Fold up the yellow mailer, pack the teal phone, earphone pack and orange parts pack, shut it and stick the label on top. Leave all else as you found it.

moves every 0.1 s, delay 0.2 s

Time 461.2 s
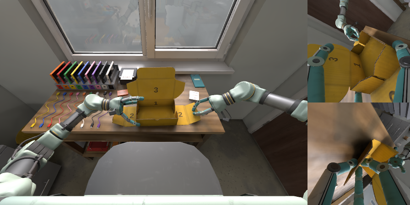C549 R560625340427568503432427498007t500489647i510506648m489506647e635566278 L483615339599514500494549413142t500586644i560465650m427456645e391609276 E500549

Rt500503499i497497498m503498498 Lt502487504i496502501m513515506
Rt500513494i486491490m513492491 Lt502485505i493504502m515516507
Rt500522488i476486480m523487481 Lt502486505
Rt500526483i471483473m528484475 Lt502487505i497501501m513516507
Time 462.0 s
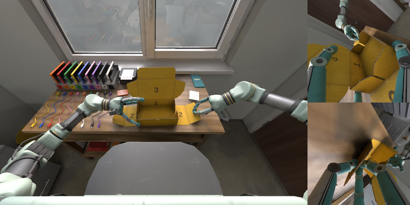C549 R559625340427568503432427498000t500491646i505504646m495504646e635566278 L483615339599514501494549413139t500586645i554469652m428456645e391609276 E500549

R490480499500500485500 Lt501491504i505497499
R482470499501500478500 Lt501489504i502499499m509512505
R475464498501499473500 Lt502487504i496502500m513515506
R467462498501499470500t500523485i472483475 Lt502486505i493504502m515516507
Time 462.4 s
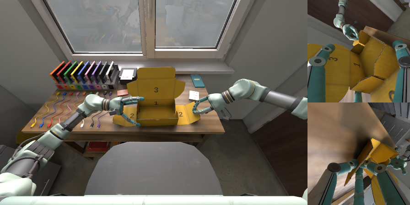C549 R558623340432573503427432498000t500491646i505504646m495504645e634563280 L483615339599514500494549413142t500587644i560465651m427456645e391609276 E500549

R462465498501500469500 Lt502487504i495503501
R458470498501500469500 Lt502488505i499501501m512515506
R458476498501500471500e439453554 Lt501489504i502499499m511515505
R461483498501500474500 Lt501489504i504498499m510514505
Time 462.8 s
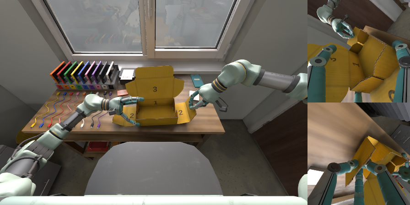C549 R550612340460591503409460496000t500491646i505504646m495505645e627550292 L483615339599514501494549413140t500586644i555468652m428456645e391609276 E500549

R468488497501500479500t500522486i473482475m526483477 Lt501489504
R482493497501500489500t500515491i480487483m519487485 Lt502488504i501500500m510514506
R498495498500500500500t500504497i494495494m505495495 Lt502488504m511514506
R515491499499500513500t500491501i510504500m490504501 Lt502488504i499501500m511515506
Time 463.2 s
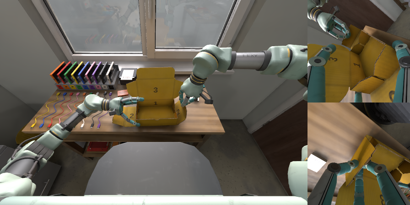C549 R538606339491599505400491496000t500492645i505505646m495505646e607535308 L483615339599514501494549413142t500586644i558467651m427457645e391609276 E500549

R528485500499500523500t500496501i506502500m494501501 Lt501489504m511514506
R545484500499500532500t500497502 Lt501490504i501499500m510513506
R557489501499500538500t500499501i498498501m502498501 Lt501491504i503498499m510512505
R563507501499500541500t500499500m504498500 Lt501491504i504497499m509511505
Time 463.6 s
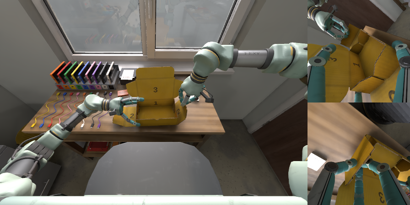C549 R540603339483598504402483496009t500486646i510506646m490506646e612537304 L483615338599514500494549413142t500586644i557467651m427456645e392609276 E500549

R560524501499500542500i496497500m505498500 Lt501491504i504498499m508511505
R548541501499500540500i495497500m505497500 Lt501490504i501499500m509511505
R533548501500501535500i495497500m505497500 Lt501489504i498501500m511513505
R514546500500501528500t500504498i496498497m504498497 Lt501488504i495503501m513515506
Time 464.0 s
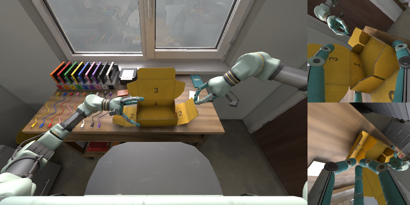C549 R558604340441580502420441497007t500485647i508505647m492505647e634552282 L483615339599514500494549413142t500587644i560465650m427456645e391609276 E500549

R501538499501501520500t500513494i486493490m514493490 Lt501487504i494503501m514515506
R495523498501500512500t500505500i497499499m503499499 Lt502487504i496502501
R495510499 Lt502488505i499501501m512515506
Rt500502502 Lt501489504i502499500m510514505
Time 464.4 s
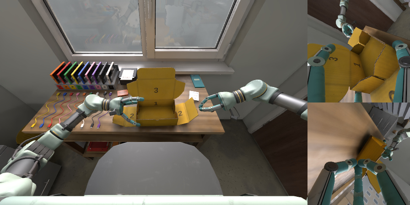C549 R565619340416554502446416499000t500489645i506502646m494502646e636566275 L483615339599514500494549413142t500586644i557467651m428457645e391609276 E500549

Rt500504500 Lt501490504i504498499m508513505
Rt500506500 Lt501489504i502499499
R496499498t500503499i495498498m505498498 Lt502488504i499500500m510514505
R482503497t500504497i492496496m508496496 Lt502488504i499501500
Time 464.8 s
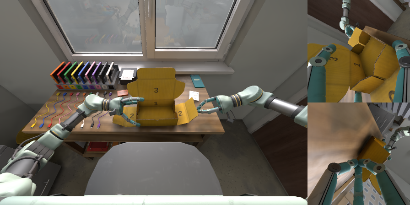C549 R564621340413550503450413498000t500490647i507503648m493503648e636569275 L483615339599514500494549413142t500587644i557467651m428456645e391609276 E500549

R467506497t500504497 Lt501489504i501500500m510513505
R462501497500501499500t500503498i495498497m505497497 Lt501490504i502499500m509512505
R467492498500501498500t500501499i500500498m501500498e495495511 Lt501490504m508512505
R475483498501502495500t500491500i509506499m491506499 Lt501490504
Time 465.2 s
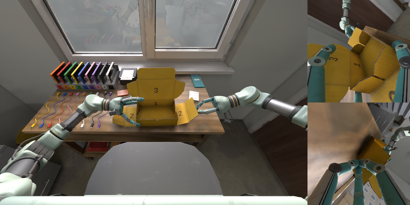C549 R560623340413550503450413498000t500491647i506503648m494503648e635570276 L483615339599514500494549413142t500586644i557467651m428457645e391609276 E500549

R478480498501502493500t500498500i503502499m497502499 Lt501489504i498501500m511514505
R478481498502502491500t500491500i509506500m491506500 Lt502488504i497502500m513515506
R476484498502502489500t500498500i506504501m496502500 Lt502488505i496502501
R474487498502502488500t500489500i514509500m488507500 Lt502488505m511514506
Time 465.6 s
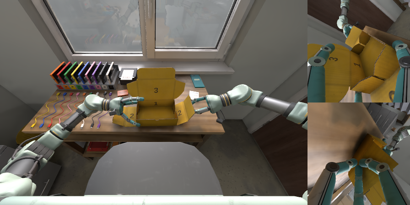C549 R550619340416554505446416498008t500486647i510505646m490506647e634567279 L483615339599514500493549413142t500586644i559466651m427457645e391609276 E500549

R472489497501501487500t500497500i509506501m495503500 Lt502488504i500499500
R467492497501501487500t500490500i516510501m491505500 Lt502487505i500499500
R463494498501501488500t500494500i514509501m495503500 Lt502487505i499501500m511515506
R468497498501501491500i513508501 Lt502488505i500501500m510514505
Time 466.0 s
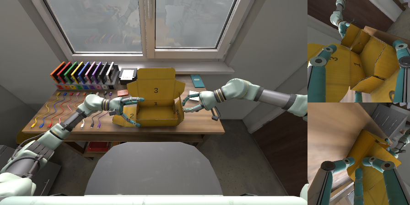C549 R542615339424564507435424498025t500479647i517510645m482510646e632561284 L483615339599514500493549413141t500587644i556468652m428457645e391609276 E500549

R478499498500500493500 Lt502488505i502499500m509513505
R486503498500500489500 Lt501488505i503498500m509511505
R490505498500500483500t500502500i505503503m501499500 Lt501489504i503498499
R494505499500500479500t500501500i500499502m501500500 Lt502487505i499500500m511513505
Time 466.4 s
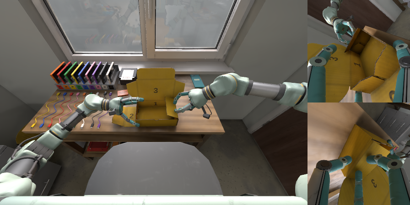C549 R532614339432573509427432497040t500473647i526515644m477513646e627555292 L483615339599514500493549413142t500588644i556468651m427457645e391609276 E500549

R497505499500500479500t500507497i495495499m507496497 Lt502486505i496502500m513514506
R500505500501501481500t500514494i484488494m517490492 Lt502487505i497502501
R502506499501501484500t500522489i473482486m527484484 Lt502487505m511514506
R505506499501501489500t500515493i482487492m518488490 Lt502488505i501500500m510513505
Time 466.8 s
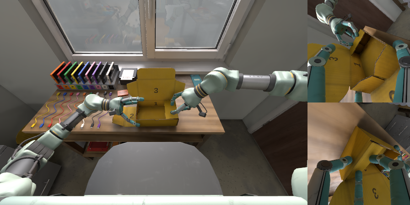C549 R530616339449585508414449497040t500475646i528518646m478513646e619548300 L483615339599514500493549413142t500587644i557467651m428457645e391609277 E500549

R506505499500500494500t500512496i491493497m510491495 Lt502488504i502499499m509513505
R505503499t500511497 Lt502488504
Rt500510497i498496500m506492497 Lt502488505m510513505
Rt500511496i495494498m508490495 Lt502489505i502499500m509512505
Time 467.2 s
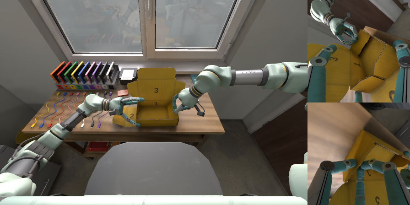C549 R531618339462592510408462497008t500485642i509508639m495508639e615544304 L483615339599514500493549413142t500588644i556468651m427457645e392609276 E500549

Rt500512495i493492496m510488494 Lt501490504i504498499m508511504
Rt500513494i491492495m511488492 Lt501490504i504498499m507510504
Rt500514493i489491493m513487490 Lt501491504i501500500m507508504
Rt500516492i489490493m514486489 L503499499t500497501i499501500m502503501
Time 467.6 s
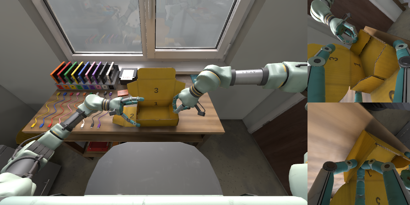C549 R531618339462592510407463497006t500488644i509509640m496508641e614543304 L483615339599514500493549413142t500588644i559466651m427457645e392609277 E500549

Ri488490492m515485488 L506499500t500501500i499501501m499500500
Rt500517491i487489491m516485487 L507500499t500502499i500499501m498499499
Rt500518490i486488490m517484485 L506500499t500503499i503498500m498499499
L505500499t500503498i505497498m498499498
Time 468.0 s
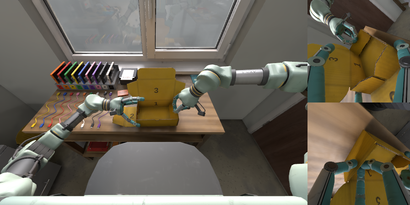C549 R532618339463592510407463497006t500488644i508508641m497508641e615543304 L484615339599514500493549413142t500590643i560466651m425455644e392609277 E500549

Rt500519489i485488489m518483484 Lt500508494i515491491m492497493
Li517490491m491497493
L501499499500500500500t500502497i515491491
Lt500497501m499500500
